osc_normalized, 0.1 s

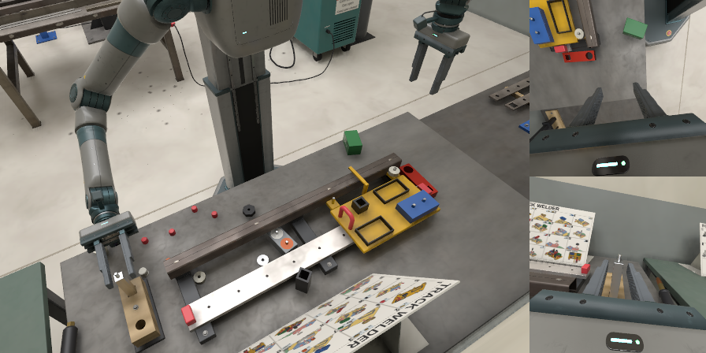R 457 -606 120, 100 -5 0, -5 -100 1, 42. L 423 361 258, 0 0 -100, -100 3 0, 69. Base. Camera 926 -448 835, -58 30 -76, 51 86 -5

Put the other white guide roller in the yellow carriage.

[0.000, 0.000, 0.000, 0.000, 0.000, 0.000, 0.89, 0.000, 0.000, 0.000, 0.000, 0.000, 0.000, -0.07, 0.000, 0.000, 0.000]
